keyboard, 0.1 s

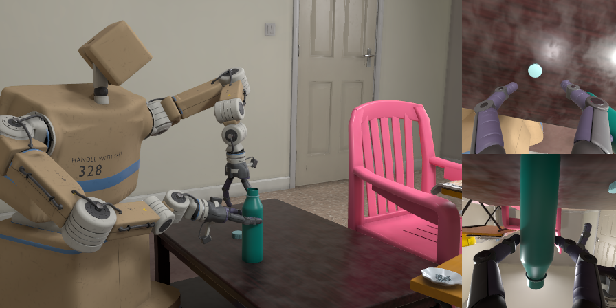R 53 411 1319, 85 26 45, -47 0 88, 55, tips 0 -38 146, 0 33 147. L 26 430 1498, 7 100 7, 70 0 -71, 74, tips 0 46 146, 0 -45 147. Camera 919, 0 17 98, 100 0 0

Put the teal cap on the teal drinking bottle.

R> x18 thumb 0 6 -3 index 0 -8 -5 L> a1 f14 w3 k1 q7 j1
